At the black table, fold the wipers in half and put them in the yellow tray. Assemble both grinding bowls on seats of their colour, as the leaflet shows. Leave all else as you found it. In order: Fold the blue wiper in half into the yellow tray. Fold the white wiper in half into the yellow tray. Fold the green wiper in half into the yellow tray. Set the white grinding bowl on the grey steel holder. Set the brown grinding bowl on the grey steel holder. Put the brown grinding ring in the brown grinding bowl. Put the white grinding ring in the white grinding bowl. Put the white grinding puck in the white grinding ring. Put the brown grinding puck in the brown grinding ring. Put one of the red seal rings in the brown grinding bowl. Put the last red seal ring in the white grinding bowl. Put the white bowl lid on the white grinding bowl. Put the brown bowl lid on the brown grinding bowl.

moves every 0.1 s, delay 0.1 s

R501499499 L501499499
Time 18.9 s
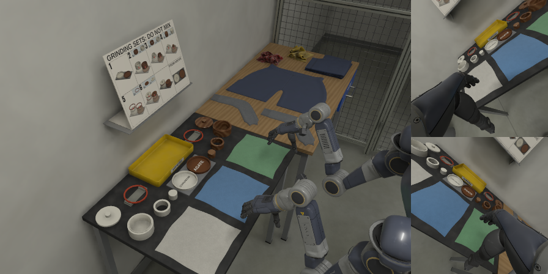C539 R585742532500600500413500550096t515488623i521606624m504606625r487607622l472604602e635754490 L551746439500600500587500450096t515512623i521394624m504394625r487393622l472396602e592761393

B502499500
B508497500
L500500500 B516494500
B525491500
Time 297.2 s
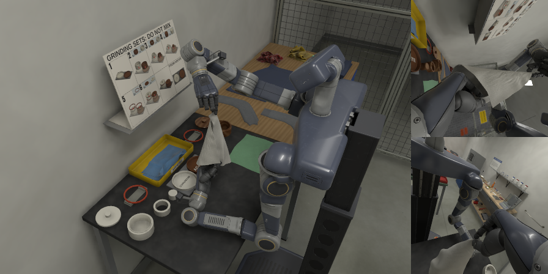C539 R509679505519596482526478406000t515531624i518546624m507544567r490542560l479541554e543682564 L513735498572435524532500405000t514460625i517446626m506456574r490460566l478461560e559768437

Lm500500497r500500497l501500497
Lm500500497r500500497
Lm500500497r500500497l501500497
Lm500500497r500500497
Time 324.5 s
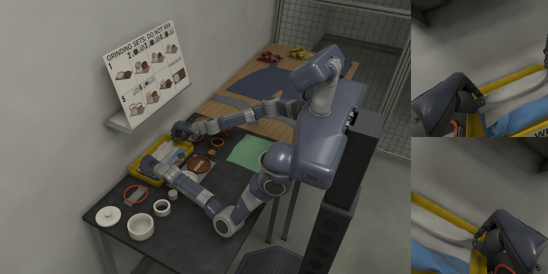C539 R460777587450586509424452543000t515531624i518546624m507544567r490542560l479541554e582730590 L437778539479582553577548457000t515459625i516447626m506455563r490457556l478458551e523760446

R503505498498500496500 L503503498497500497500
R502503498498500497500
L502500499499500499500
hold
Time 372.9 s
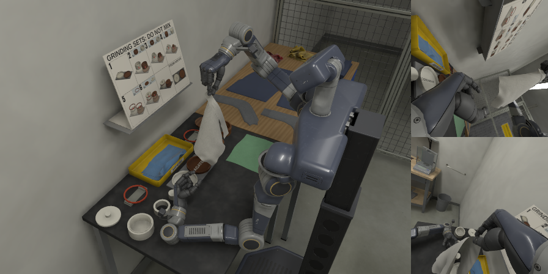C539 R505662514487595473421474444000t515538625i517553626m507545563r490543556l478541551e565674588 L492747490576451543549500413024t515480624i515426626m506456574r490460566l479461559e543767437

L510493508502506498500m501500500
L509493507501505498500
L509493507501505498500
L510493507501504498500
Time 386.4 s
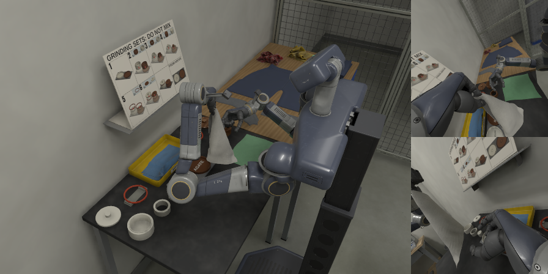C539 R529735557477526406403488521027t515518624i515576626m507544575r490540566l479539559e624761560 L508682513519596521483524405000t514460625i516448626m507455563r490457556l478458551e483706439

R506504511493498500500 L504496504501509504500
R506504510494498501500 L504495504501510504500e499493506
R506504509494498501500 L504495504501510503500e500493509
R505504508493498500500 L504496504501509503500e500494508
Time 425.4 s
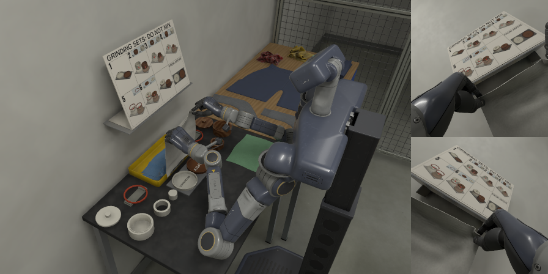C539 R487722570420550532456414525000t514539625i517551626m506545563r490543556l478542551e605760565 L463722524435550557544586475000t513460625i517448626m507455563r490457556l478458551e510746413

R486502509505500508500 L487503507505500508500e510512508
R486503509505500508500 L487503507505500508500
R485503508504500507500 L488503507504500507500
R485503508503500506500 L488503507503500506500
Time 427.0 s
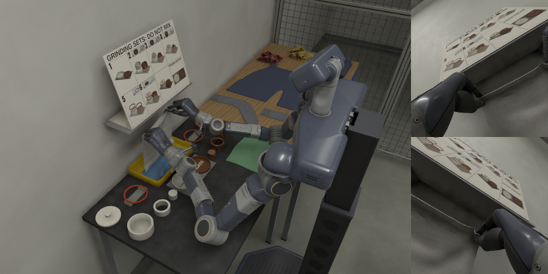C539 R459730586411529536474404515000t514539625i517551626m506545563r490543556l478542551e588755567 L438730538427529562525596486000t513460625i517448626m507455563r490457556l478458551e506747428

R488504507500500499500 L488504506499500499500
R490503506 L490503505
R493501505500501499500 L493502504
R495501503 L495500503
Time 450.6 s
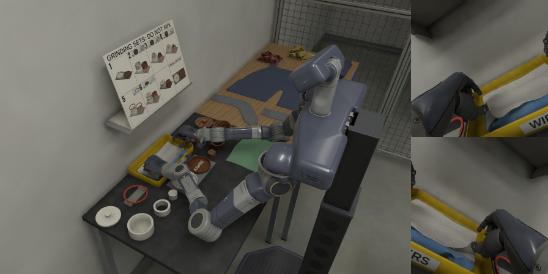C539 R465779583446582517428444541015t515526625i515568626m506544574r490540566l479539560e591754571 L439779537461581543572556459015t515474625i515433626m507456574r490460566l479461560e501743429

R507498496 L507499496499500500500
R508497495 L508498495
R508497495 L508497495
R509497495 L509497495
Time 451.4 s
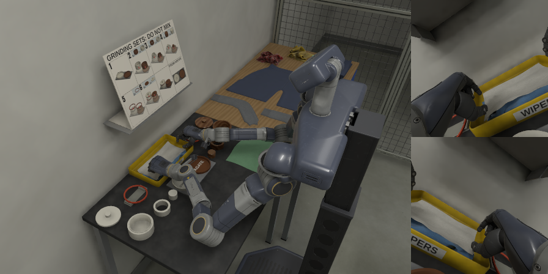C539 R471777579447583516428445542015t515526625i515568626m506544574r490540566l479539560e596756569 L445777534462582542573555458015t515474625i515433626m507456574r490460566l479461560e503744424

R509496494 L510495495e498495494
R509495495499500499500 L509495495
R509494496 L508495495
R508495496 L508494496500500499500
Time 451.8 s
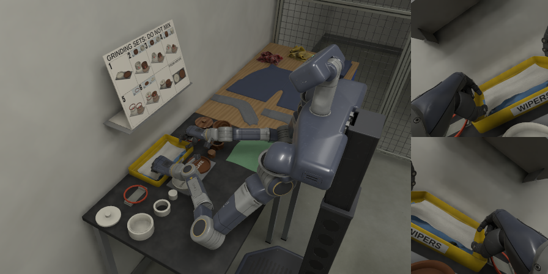C539 R475775577447584516427446542015t515526625i515568626m506544574r490540566l479539560e599757569 L449775531462583541573554458015t515474625i515433626m507456574r490460566l479461560e504743422

R508495495500500499500e502498504 L507493496499500499500
R507493496499500498500e501497506 L507493496499501499500
R506492497499500498500e500497506 L507492496499500498500
R506491497499500498500 L506492496499500498500
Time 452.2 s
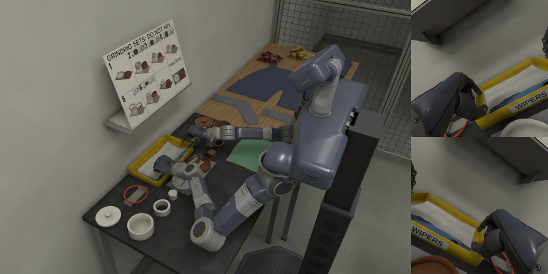C539 R478773575449585515426448542015t515526625i515568626m506544574r490540566l479539560e601757569 L452773530464584541574553457015t515474625i515433626m507456574r490460566l479461560e503742419

R507490497499500498500 L506490497499500498500
R506490497498500498500 L506489497499500497500
R505490497498500497500 L506490497498500497500
R505489497499500497500 L505490497498500497500
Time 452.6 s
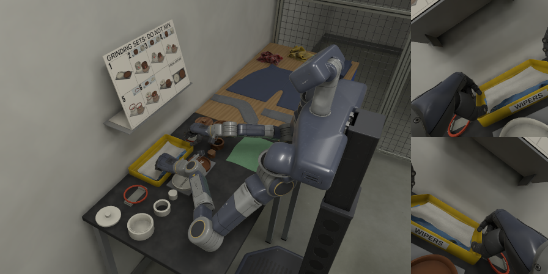C539 R481769574451586513425451544015t515526625i515568626m506544574r490540566l479539560e601756571 L455769528467586539576549457015t515474625i515433626m507456574r490460566l479461560e501740418

R504489497498500497500 L504489498498500497500
R503489498498500497500 L503488499498500497500e490486501
R502489499498500497500 L502489499498500497500e490486501
R502490500498500497500 L502490499498500497500e491487502
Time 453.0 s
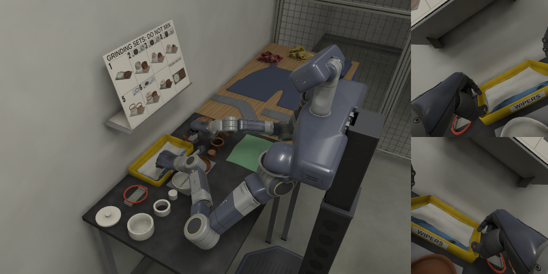C539 R482765573456589511422456545015t515526625i515568626m506544574r490540566l479539560e600753575 L456765527471588536578544455015t515474625i515433626m507456574r490460566l479461560e498735417

R501489500499500497500 L501490500498500497500e491488502
R500489500499500497500 L500489500498500497500e491488503
R500489500498500496500 L500489500498500497500e492488503
R501489500498500496500 L501489500498500497500e493488503
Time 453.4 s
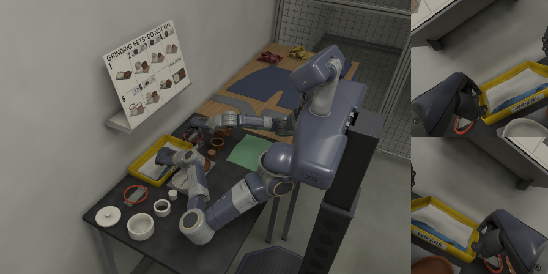C539 R483760573460591509420460546015t515526625i515568626m506544574r490540566l479539560e596750578 L456761527475591534580539454015t515474625i515433626m507456574r490460566l479461560e494729418

R501489500498500497500 L501489500498500496500e493488503
R500489500498500497500 L500488500498500496500e492487503
R500488500498500496500 L500488500498500497500e492486504
R500488500498500496500 L500489500498500497500
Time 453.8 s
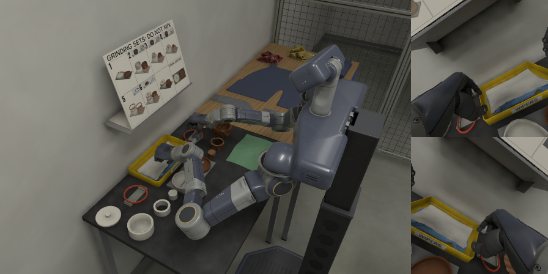C539 R483756573465593506418466547015t515526625i515568626m506544574r490540566l479539560e592745582 L456756527480593531582533453015t515474625i515433626m507456574r490460566l479461560e491724419

R500490500498500497500 L500490500498500496500
R501491500498500497500 L501491500498500497500
R501493500 L501492500499500498500
R501495500499500499500 L501495500
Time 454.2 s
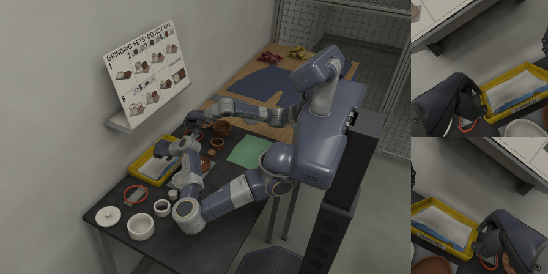C539 R482752573470595503417473548015t515526625i515568626m506544574r490540566l479539560e588741584 L456752527485595528583527452015t515474625i515433626m507456574r490460566l479461560e489719421

R501497499 L501497499500500499500
hold
hold
L501500500
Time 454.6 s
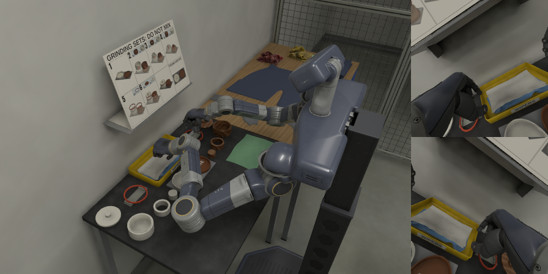C539 R482750573471596502416474548015t515526625i515568626m506544574r490540566l479539560e588740585 L456750527487595528584526452015t515474625i515433626m507456574r490460566l479461560e488718421

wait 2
R507499500500500499500t500492500i500508500 L507499501499500500500t500507500i500492500
R513499501t500484500i500515500e508499503 L514499502t500516500i500484500
R520500502499500499500t500486500 L521499503498500499500t500514500
R525500503498500498500 L526500504498500498500
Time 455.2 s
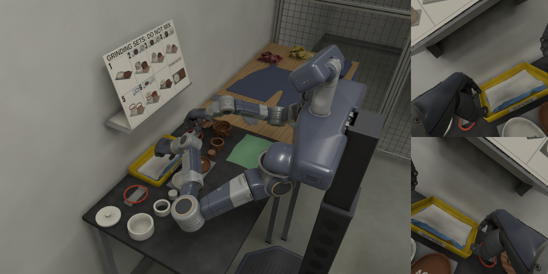C539 R485750573472596502416475548027t515518625i515576626m506544574r490540566l479539560e589740585 L459751528487595527584525452026t515481625i515424626m507456574r490460566l479461560e488718422

R528500504498500497500 L529500505498500498500e497499512
R529500504498499497500i500501500 L531500506498499498500e496497515
R530500504498499498500 L531500506497499498500
R530500504498500498500 L531500506
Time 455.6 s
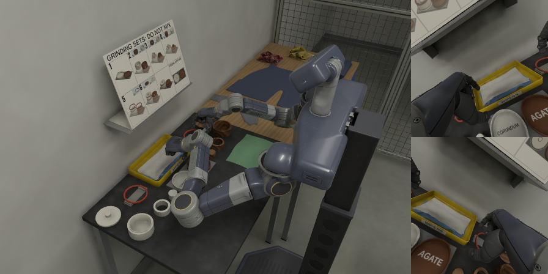C539 R497750575475597499415479548038t515510625i515583626m506544574r490540566l479539560e598743586 L471751530489596524585521452038t515490625i515417626m506456574r490460566l479461560e487718427

R530500504498500498500 L531500507498500499500
R530500505499500497500e523503498 L531500507498500498500
R529501506499500497500e523502497 L530500507498500498500
R529501506498500498500e523504495 L530501508498501498500
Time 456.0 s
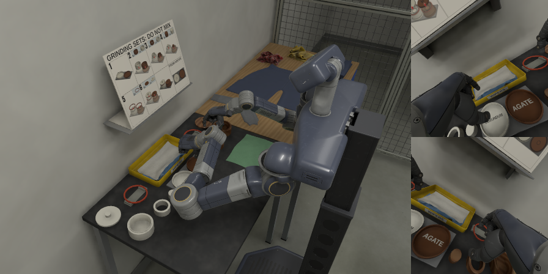C539 R510751577478597497415482549039t515510625i515583626m506544574r490540566l479539560e609746584 L485751533491597521586518452038t515490625i515417626m506456574r490460566l479461560e486719435

R529501506498500498500e524505492 L530502508498501498500
R530501507499500498500e523504491 L530501509499500498500
R530502508499500498500 L530502510499500498500
R530504509499500498500 L531504510
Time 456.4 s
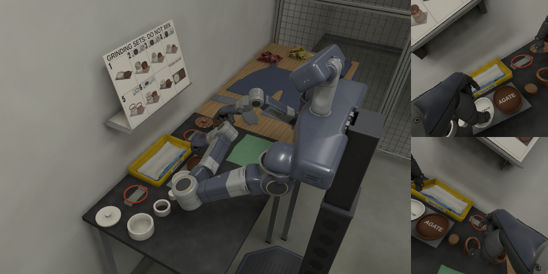C539 R523751580481598495414486549039t515510625i515583626m506544574r490540566l479539560e621748580 L498752537494598519586514451038t515490625i515417626m506456574r490460566l479461560e487719446

R530504510499500498500 L530504511499500499500e506501527
R530505510 L530505512499500498500e507500528
R530506510500500498500 L530506512e509502528
R530506510499501498500 L530507512500501499500e511504526
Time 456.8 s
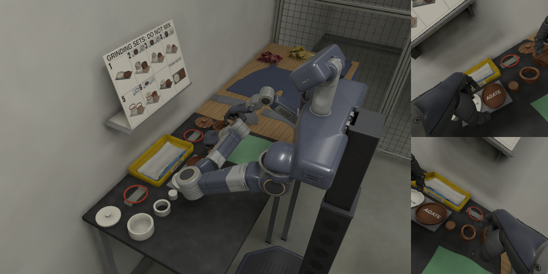C539 R536754585482598494414488550039t515510625i515583626m506544574r490540566l479539560e632751572 L511754542497598517586512450038t515490625i515417626m506456574r490460566l479461560e490720458

R529507510499501498500 L530507512499501499500e512504526
R529508510499500498500 L529508511499500498500e513504525
R529508509499500498500 L528509510
R527508509e510506478 L528509510500501499500
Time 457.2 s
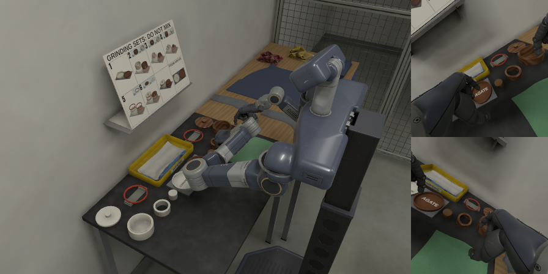C539 R549757590485599493414491550039t515510625i515583626m506544574r490540566l479539560e641753563 L524757548499599516586509450038t515490625i515417626m506456574r490460566l479461560e495722470

R525509508500500498500e484522467 L526509509499501499500
R524509507499500498500e463530461 L524509508499500498500
R523510505e460525465 L523510506
R524511505499500498500e468517473 L524511506500500499500
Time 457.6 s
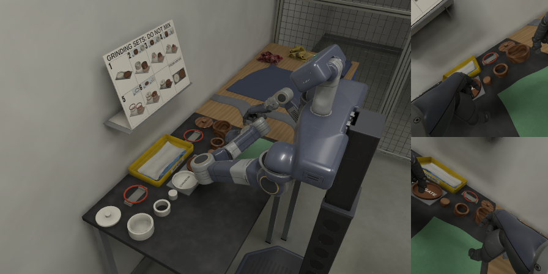C539 R560761594487599492414493551039t515510625i515583626m506544574r490540566l479539560e635761548 L536762553501599515586507449038t515490625i515417626m506456574r490460566l479461560e501724479

R524513504e473511479 L524513505499501498500
R523515503499500498500e477507481 L523515504
R521519502499501497500e477506481 L522519502500500499500
R520522501e476504481 L521522501500500498500
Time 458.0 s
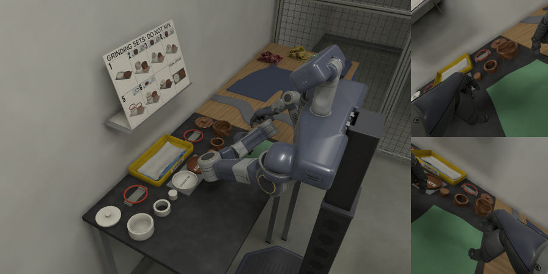C539 R571767597488599490414495551039t515510625i515583626m506544574r490540566l479539560e622767537 L546768556503599513586504449038t515490625i515417626m506456574r490460566l479461560e508727485

R518522500499500498500e480503483 L518523501499500498500
R515520500e484501488 L514520501
R511517500500499498500 L512516500500500499500
R508512499 L509512499500500499500
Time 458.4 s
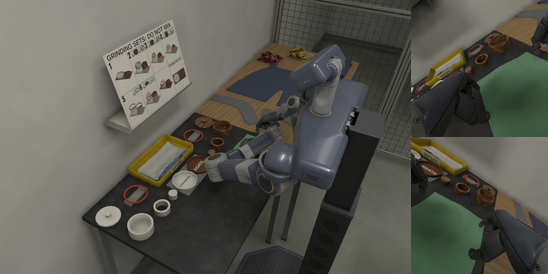C539 R579777597491599489414498551039t515510625i515583626m506544574r490540566l479539560e613768529 L554778557505599512586502449038t515490625i515417626m506456574r490460566l479461560e514731487

R505506499 L504506498
hold
hold
hold
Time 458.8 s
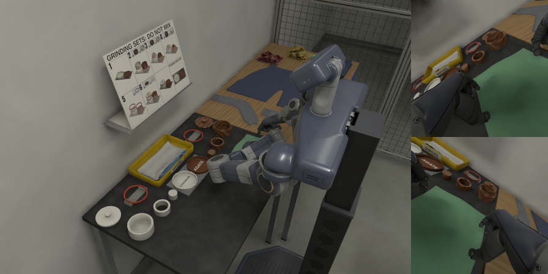C539 R581781598492599489414499551039t515510625i515583626m506544574r490540566l479539560e611769527 L556781557506599512586501449038t515490625i515417626m506456574r490460566l479461560e516733487

L501500499
hold
R500499498
R500498498 L500499499
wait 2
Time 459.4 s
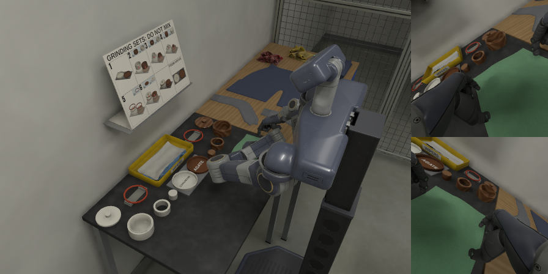C539 R581780597492599489414499551039t515510625i515583626m506544574r490540566l479539560e611769527 L557781557506599512586501449038t515490625i515417626m506456574r490460566l479461560e516733487

hold
R500502499 L500502499
R500505499 L500504499
R500507499 L500507499
R501509500500501500500 L501509500
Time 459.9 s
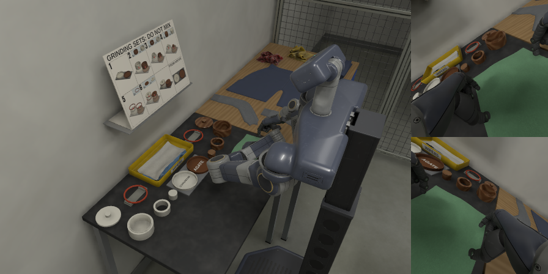C539 R581781597492599489414499551039t515510625i515583626m506544574r490540566l479539560e611769527 L556782557506599512586501449038t515490625i515417626m506456574r490460566l479461560e516733487

R501511500 L501510500
R501511500 L501510500
R501510500500500500500 L500509500
R501509500 L500508499e500500500
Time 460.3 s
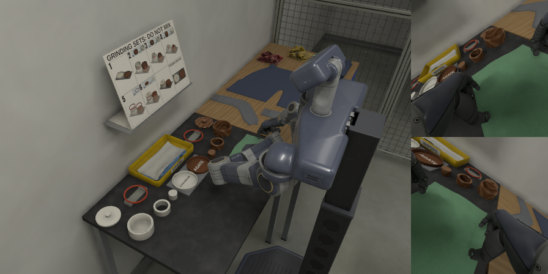C539 R581786598492599489414499551039t515510625i515583626m506544574r490540566l479539560e608768524 L557787557506599512586501449038t515490625i515417626m506456574r490460566l479461560e517735487

R500506500 L500506499
R500504499 L500504500
R500502499
hold
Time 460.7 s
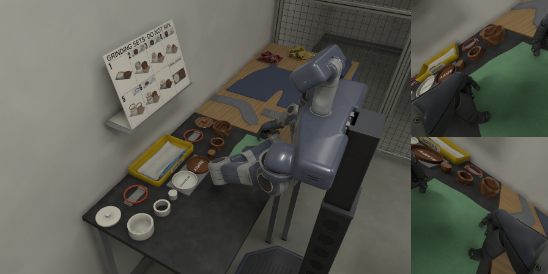C539 R581790598492599488414499552039t515510625i515583626m506544574r490540566l479539560e607768523 L556790558506599512586501449038t515490625i515417626m506456574r490460566l479461560e517735487

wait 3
L500499498
hold
L499499498
hold
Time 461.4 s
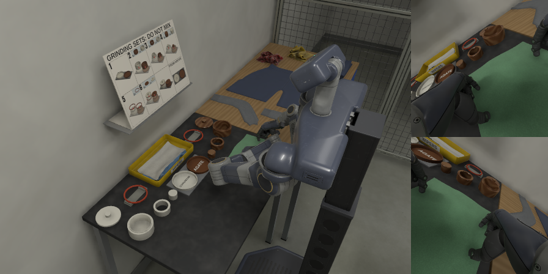C539 R581790598492599488414499551039t515510625i515583626m506544574r490540566l479539560e607768523 L556790557506599512586501449038t515490625i515417626m506456574r490460566l479461560e517735486

hold
L501500499
hold
R501500498 L501501499
R501501498 L500502499
L500503499
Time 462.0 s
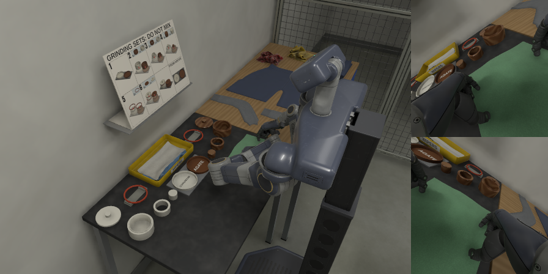C539 R581790598492599488414499551039t515510625i515583626m506544574r490540566l479539560e607768523 L556790557506599512586501449038t515490625i515417626m506456574r490460566l479461560e517735486

R500500499 L500502499
R500500499 L501502499
R500501499
hold
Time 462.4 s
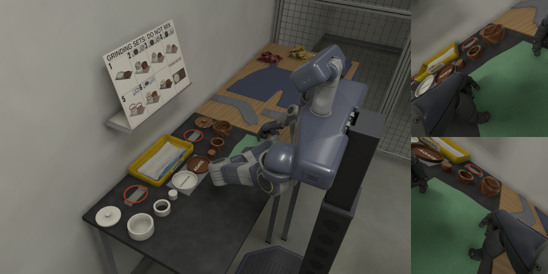C539 R581790598492599488414499551039t515510625i515583626m506544574r490540566l479539560e607768523 L556791558506599512586501449038t514490625i515417626m506456574r490460566l479461560e517736486

R500500499 Lt501500500
hold
R500500499
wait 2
R500501499t500508500i500492500 Lt501492500i500508500
Rt500512500i500488500 Lt501488500i500512500
Li500512500
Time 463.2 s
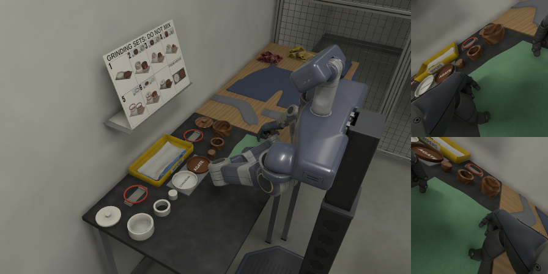C539 R581791598492599488414499551038t515510625i515582626m506544574r490540566l479539560e607768523 L556791557506599512586501449037t514490624i515419626m506456574r490460566l479461560e517736486

Rt500511500i500488500 Lt500499500i500503500
Rt500498500i500493500 Lt501485498i501513497m500500498r500500498l500499498
R499501500t500505499i501493499 Lt502471494i503525492m500500497r500500497l501500497
Rt501520496i503479494m500500498r500501498l500500498 Lt504462490i505531488m500500497r500500497l501500497
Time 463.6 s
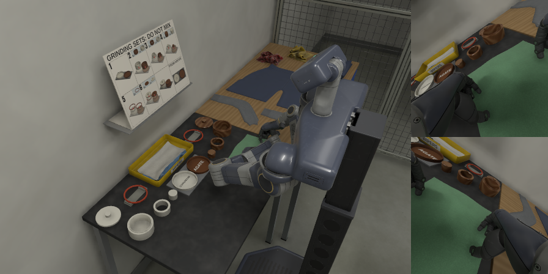C539 R581790598492599488414499552027t515516625i515571626m506544574r490540566l479539560e607768523 L557791557507599512586501449029t514487625i515430625m507456574r490460566l479461559e517736486

Rt503533491i505469488m500500497r500500497l500500497 Lt503469489i504522490m500500497r500500497l501499497
R501499499t503536489i505472487m500500497r500500497l501500497 L501499499500500500500t499511504i497482507m500500503r500500503l500500502
Rt502523491i502483492m500500497r500500497l501501497 Lt499505503i498491505m500500503r500500503
Rm500500497r500500497 Lt501492498i500505499m499500500r500499500l500500501
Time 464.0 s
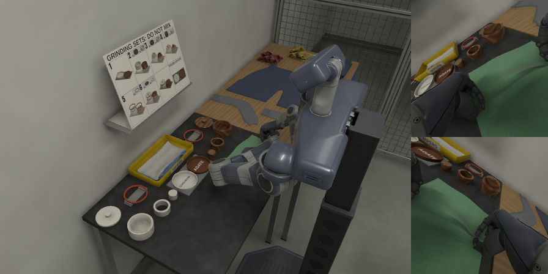C539 R581791598492599488414499551000t516534621i519549620m507544571r490540563l479539557e607768523 L556791558506599512586501449000t516462620i518449620m507457571r490460563l479460557e517736486

Rt502522491i503482491m500500497r500500497l500500498 Lt503476490i505525488m500500497r500500497l500500497
Rt503524490i504480490m500500497r500500497l500500498 L500500499t502477491i504522490m500500497r500500497l501500497
Ri503480490m500500497l500500498 Lt499511504i498487504m500500499r500500499l501500500
Rt502518494i502486494m500500497r500501497l500501498 Lt499514504i498484504m500501503r500499503l500500503
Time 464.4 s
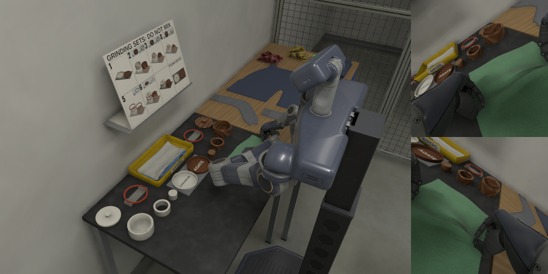C539 R581790598492599489414499552000t516534622i518549621m507544567r490540560l479540554e607768523 L556791557506599512586501449000t516459621i517450621m506456570r490460562l479461556e517736486

Rt501512497i501492498m500500497l500501498
Rt500508498i500495499 Lt500511502i499492502m500500502r500500502
Rt500506499i500498500m500501498r499501499l500501499 Lt500510501i499495501m500499502r500500501l500500501
Rt500505499i500499500 Lm500499501
